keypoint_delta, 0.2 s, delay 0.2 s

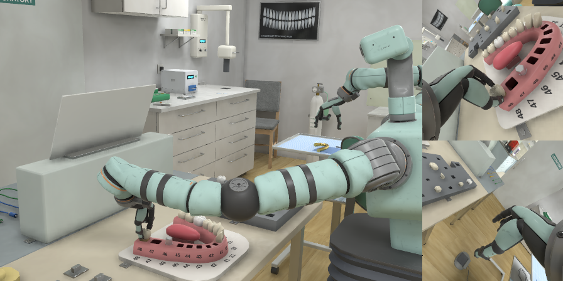R 435 310 1604, 1 100 0, -91 1 42, 48, tips 13 -2 104, 13 80 105, 5 37 62. L -159 491 1052, -1 100 -1, -37 -1 -93, 12, tips 13 -23 104, 13 -57 105, 5 -38 53. Base. Camera 556, 1 23 97, 100 -2 0

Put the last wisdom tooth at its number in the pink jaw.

R500500500496500502505500498t500500500i500500500m500500499 L500506500505500512496500489t500499500i500501500m500500500 B500500500
